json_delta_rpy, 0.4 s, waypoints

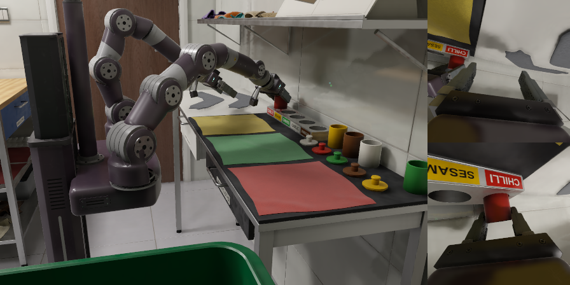R 668 160 922, 71 41 -57, -50 87 0, 51. L 483 282 934, 80 17 -58, -21 98 0, 94. Base. Camera 1 -1149 1208, 27 91 -31, 96 -29 0

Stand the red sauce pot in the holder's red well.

{"right": {"position": {"x": 0.2, "y": -0.2, "z": -10.2}, "grip": 0.48}, "left": {"position": {"x": 0.2, "y": -0.1, "z": 0.0}, "rotation": {"roll": -0.2, "pitch": 0.5, "yaw": 0.2}}, "base": {"forward": -0.4, "left": -0.5, "turn_left": 0.0}}
